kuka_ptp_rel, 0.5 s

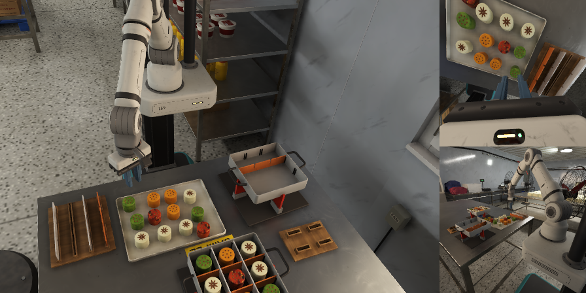R joints 23 38 92 0 50 -48, 594 -230 170, 0 0 -100, 42 -91 0, 21. Torso joints 539. Base. Camera 1299 -291 933, -67 32 -67, 36 93 8

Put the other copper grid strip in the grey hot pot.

PTP_REL {A1 8.29, A2 11.24, A3 -9.76, A4 0.51, A5 -1.60, A6 10.32}
